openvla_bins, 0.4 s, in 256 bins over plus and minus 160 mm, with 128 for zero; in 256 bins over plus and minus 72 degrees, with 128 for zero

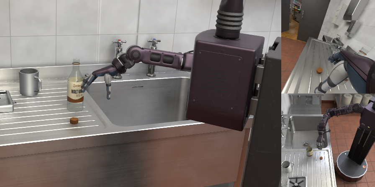R -162 -1 1583, -27 96 3, -96 -27 -1, 81, tips 13 -8 104, 18 87 105, 4 87 105, -10 87 102, -23 84 88. Camera 1584, 8 -93 -35

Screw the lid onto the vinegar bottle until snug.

81 149 127 155 119 110 255 128 128 128 128 128 128 128 128 128 128 128 128 128 128 128
